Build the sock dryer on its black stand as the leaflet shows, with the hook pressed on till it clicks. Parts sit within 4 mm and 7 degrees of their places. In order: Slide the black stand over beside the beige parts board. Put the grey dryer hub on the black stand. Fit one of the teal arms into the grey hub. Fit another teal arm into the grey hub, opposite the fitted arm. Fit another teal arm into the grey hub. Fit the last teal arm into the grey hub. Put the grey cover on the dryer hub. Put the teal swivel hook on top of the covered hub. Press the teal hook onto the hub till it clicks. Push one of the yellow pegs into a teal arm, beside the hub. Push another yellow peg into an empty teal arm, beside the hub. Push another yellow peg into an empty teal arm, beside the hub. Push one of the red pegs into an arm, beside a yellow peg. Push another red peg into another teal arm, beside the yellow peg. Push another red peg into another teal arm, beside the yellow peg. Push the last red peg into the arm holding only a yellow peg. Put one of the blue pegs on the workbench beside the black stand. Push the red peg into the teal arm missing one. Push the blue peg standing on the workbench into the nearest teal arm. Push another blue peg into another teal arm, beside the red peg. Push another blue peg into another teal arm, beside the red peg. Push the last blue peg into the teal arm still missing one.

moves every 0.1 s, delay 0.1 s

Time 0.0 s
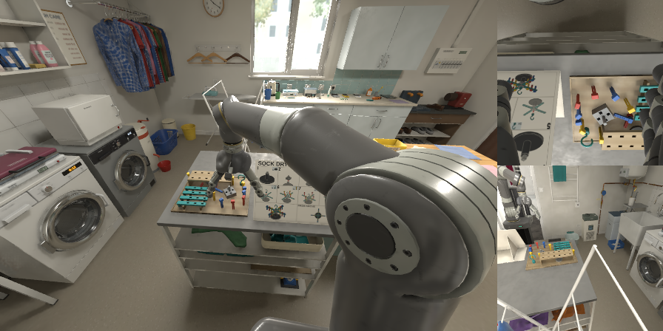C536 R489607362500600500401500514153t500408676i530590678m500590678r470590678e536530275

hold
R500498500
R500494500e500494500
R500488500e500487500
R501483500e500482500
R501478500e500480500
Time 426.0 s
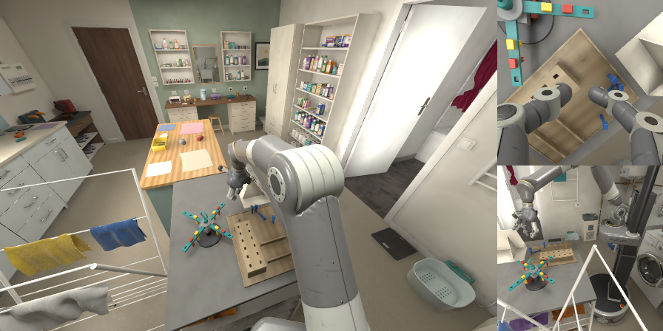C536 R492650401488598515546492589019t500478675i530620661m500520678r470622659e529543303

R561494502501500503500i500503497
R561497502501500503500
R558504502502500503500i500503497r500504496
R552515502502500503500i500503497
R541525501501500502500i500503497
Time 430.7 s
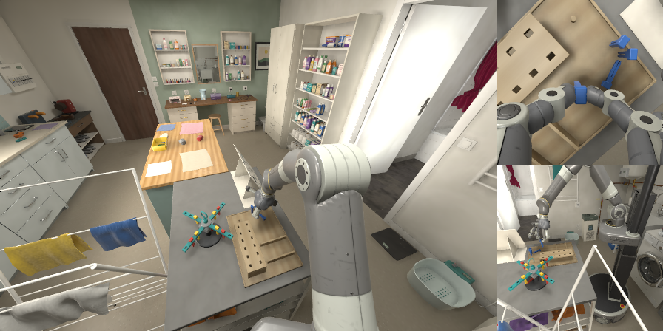C536 R508677394481596519547492588007t500484674i530596676m500514677r470601674e534545308

R445484489
R445484492499500499500r500497501
R444485495
R444486499
R445485502i500499500r500498500
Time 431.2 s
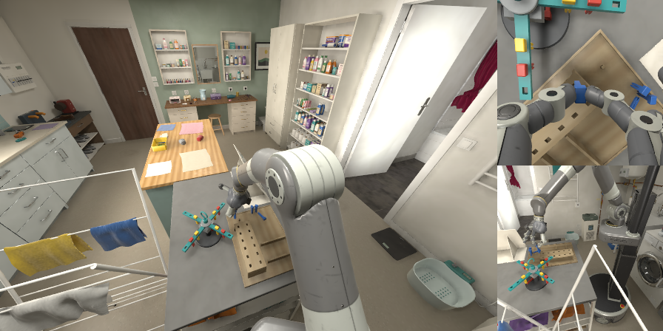C536 R477668390482597518547493588007t500484674i530595676m500514677r470596676e520545303

R444485504500500500500
R444486507
R445487511
R445487512500501500500
R445487512
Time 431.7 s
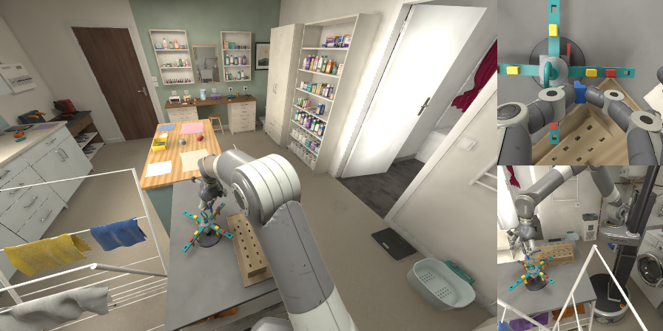C536 R446660395483597517548493588007t500484674i530594676m500514677r470594676e505553306

R445487512
R446489513
R448495513
R457508511
R467521508501500500500
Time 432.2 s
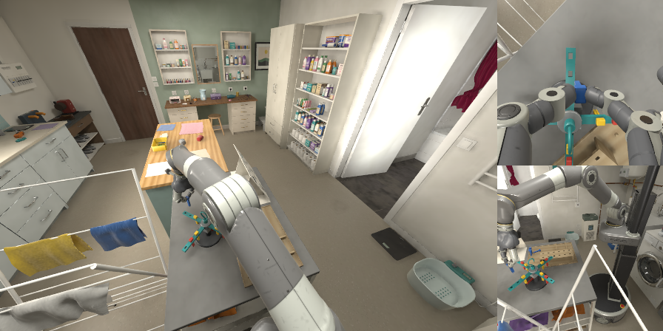C536 R416659402484597517548493588007t500484674i530594676m500514677r470594676e489572313

R481529505
R491531502
R497525501
R500516500
R501507500
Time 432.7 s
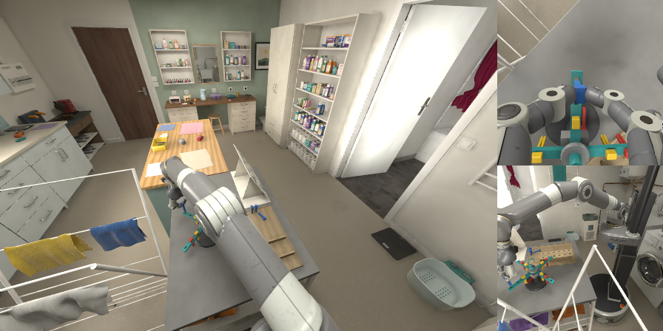C536 R411672402484597518548492588007t500484674i530594676m500514677r470594676e484582316

hold
hold
hold
R500502501
R501504501
R501504501
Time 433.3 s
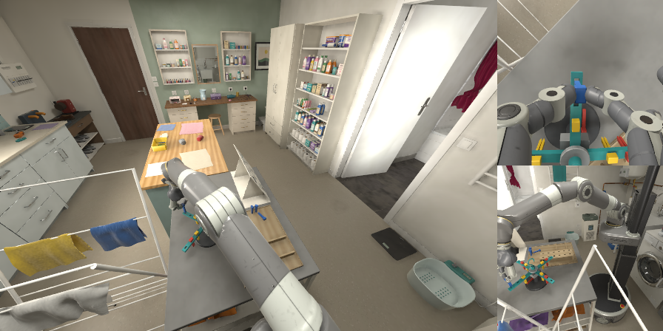C536 R411673403484597518548492587007t500484674i530594676m500514677r470594676e484582316

R500504500
R500505499
R500507499
R500505500
hold
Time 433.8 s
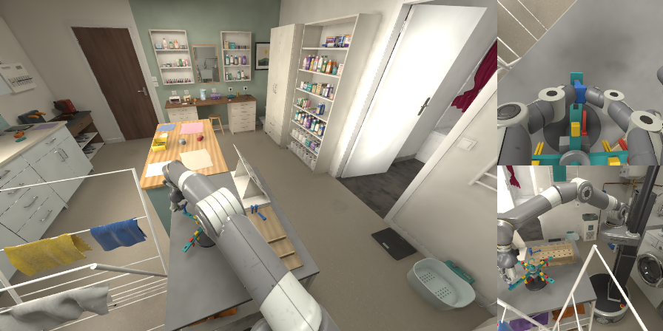C536 R411676403484597518548492587007t500484674i530594676m500514677r470594676e483583317

hold
R501499500
R501501500
R501509500
R501518499
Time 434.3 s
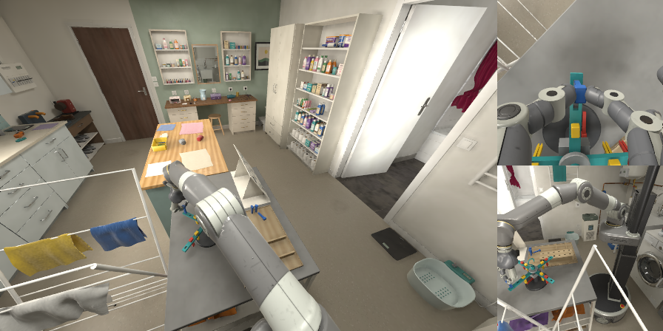C536 R411678403484597518548492587007t500484674i530594676m500514677r470594676e483584317

R501525499
R501526500
R501516500
R501504500t500521491m500467482
Rt500507497m500488495
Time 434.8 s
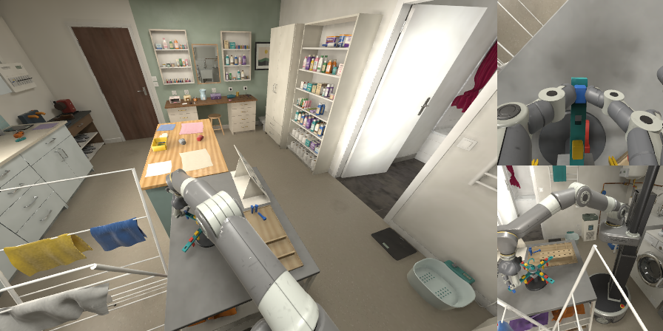C536 R412687403484597518548492587007t500484674i530594676m500514677r470594676e482588318

Rt500499500m500501500
Rt500498500m500502500
hold
hold
Rt500499500i500504498m500501500r500504498
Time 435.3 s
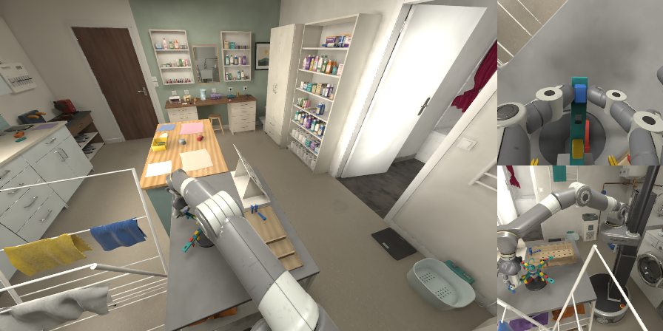C536 R412687403484597518548492587013t500481675i530594676m500517677r470594676e482587318

hold
hold
hold
R500500500t500502501i500527483m500497501r500527483
hold
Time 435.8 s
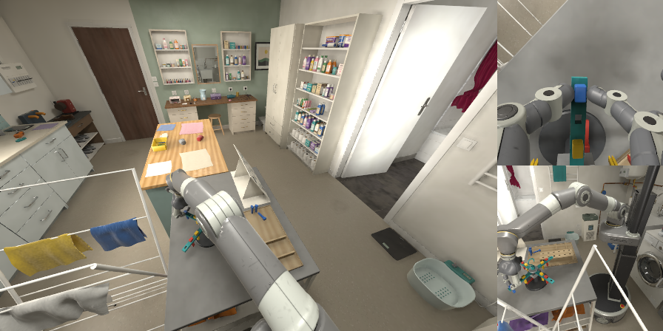C536 R412687403484597518548492587014t500481675i530605671m500518678r470605671e482587318

Ri500520486m500496500r500520486
Rt500502499m500494497r500506495
Rt500514494i500499501m500476489r500497502
Rt500525487i500494505m500462478r500493506
Rt500529484i500491508m500458473r500492506
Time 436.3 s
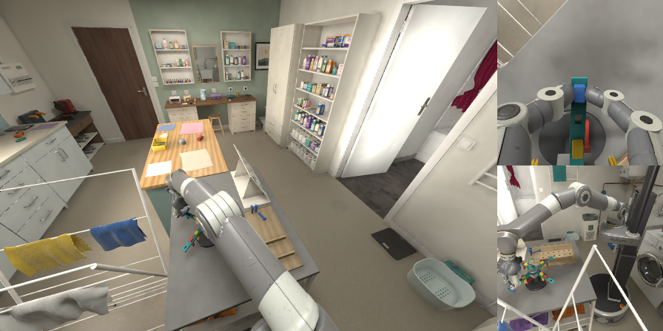C536 R412687403484597518548492587008t500483675i530622660m500514677r470620661e482588318

R500497500t500529485i500492507m500458474r500492506
R500492500i500492506r500492506
R501484500i500493505r500492505
R501477499i500495503r500492505
R501472499r500492505
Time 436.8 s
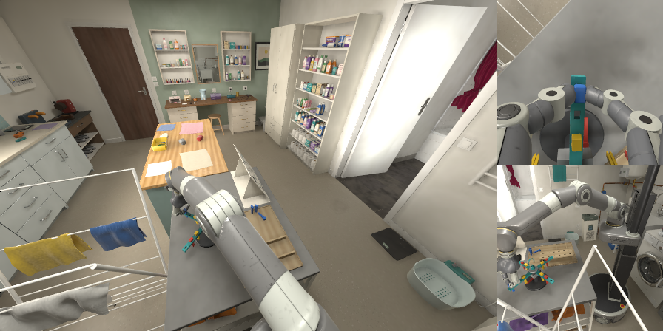C536 R412681403483597518548492587007t500484674i530607671m500514677r470608670e483584317

R500474500r500492505
R500481500i500504497r500492504
R501487500
R501485501
R506488505r500496501
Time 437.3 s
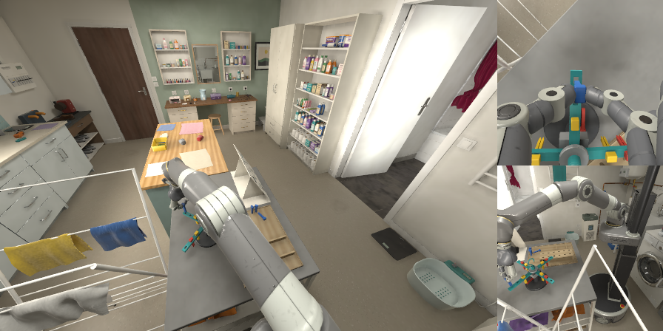C536 R412669403483597518548492587007t500484674i530602674m500514677r470597675e485581316

R514502512
R521516520500500501500
R525525525
R528529526
R529530526501500501500
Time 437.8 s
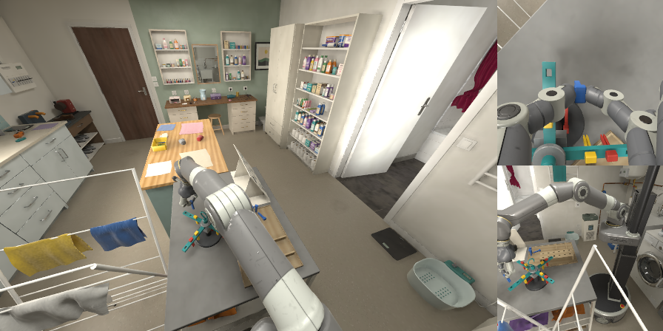C536 R425680415483597518548492587007t500484674i530602674m500514677r470594676e489585323

R529529526
R528528526501501502500
R523527522
R515524513
R506519505
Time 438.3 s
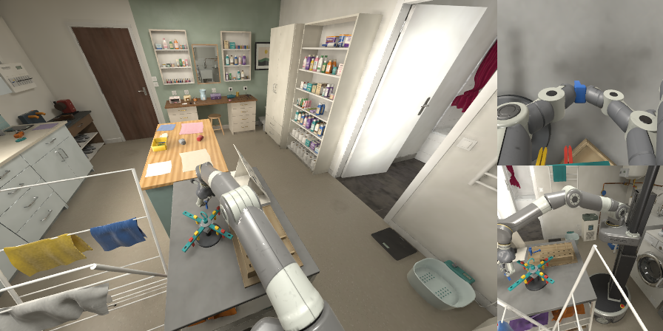C536 R437695426481596519548493587007t500484674i530602674m500514677r470594676e495595331

R502514501
R501509500
hold
R500501500
hold
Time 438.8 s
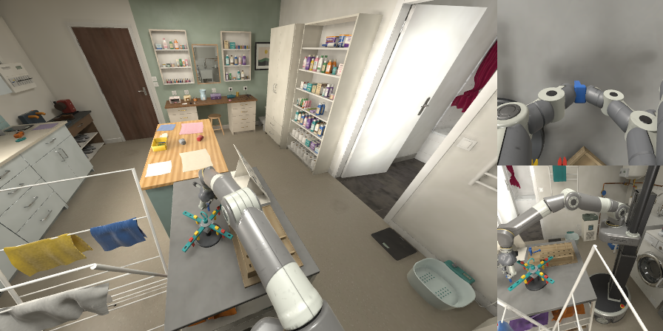C536 R437699426481596519549492587007t500484674i530602674m500514677r470594676e495597332

hold
R500502500
R500505500
R500506500
R500504500
